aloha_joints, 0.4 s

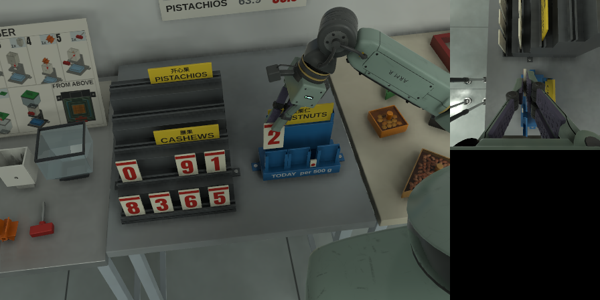R joints 51 93 -60 111 -66 94 -21, 650 110 196, 2 41 -91, 100 -4 0, 4. Torso joints 594. Base. Camera -4 275 945, 62 -4 -78, -14 -99 -5
[0.894, 1.631, -1.047, 1.929, -1.147, 1.645, -0.373, 0.03, 0.594, 0.000, 0.000, 0.000]

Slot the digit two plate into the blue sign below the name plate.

[0.911, 1.620, -1.056, 1.937, -1.156, 1.651, -0.391, 0.00, 0.594, 0.000, 0.000, 0.000]
